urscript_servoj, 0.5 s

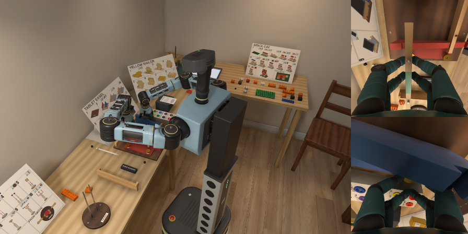R joints 77 22 -99 74 68 -80 28, 552 -144 51, 13 -23 -96, 87 50 0, 19, tips 20 -16 129, 19 19 131, -19 5 130, -19 -5 130. L joints 96 35 -104 99 91 -79 78, 484 119 162, 4 1 -100, -97 -26 -4, 5, tips 20 9 130, 19 -12 131, -19 -12 130, -19 9 130. Torso joints 712. Base. Camera -407 903 1212, 43 -64 -64, -82 -57 1
servoj([1.3460, 0.3784, -1.7356, 1.2866, 1.1808, -1.3962, 0.4829]) # right
rq_move(212) # right
set_thumb([0.020, -0.016, 0.129]) # right
set_index([0.019, 0.019, 0.131]) # right
set_middle([-0.019, 0.005, 0.130]) # right
set_ring([-0.019, -0.005, 0.130]) # right
servoj([1.6763, 0.6097, -1.8074, 1.7197, 1.5920, -1.3705, 1.3621]) # left
rq_move(244) # left
set_thumb([0.020, 0.009, 0.130]) # left
set_index([0.019, -0.012, 0.131]) # left
set_middle([-0.019, -0.012, 0.130]) # left
set_ring([-0.019, 0.009, 0.130]) # left
set_torso([0.712])
set_base([0.000, 0.000, 0.0000])

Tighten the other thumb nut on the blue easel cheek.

servoj([1.3702, 0.4029, -1.7711, 1.3298, 1.1869, -1.3409, 0.3461]) # right
rq_move(246) # right
set_thumb([0.019, 0.004, 0.119]) # right
set_index([0.019, -0.015, 0.111]) # right
set_middle([-0.019, -0.024, 0.108]) # right
set_ring([-0.019, 0.024, 0.107]) # right
servoj([1.6763, 0.6105, -1.8080, 1.7215, 1.5910, -1.3701, 1.3633]) # left
rq_move(255) # left
set_thumb([0.019, -0.018, 0.112]) # left
set_index([0.018, 0.029, 0.099]) # left
set_middle([-0.020, 0.027, 0.100]) # left
set_ring([-0.020, -0.029, 0.100]) # left
set_base([0.000, 0.000, 0.0002])
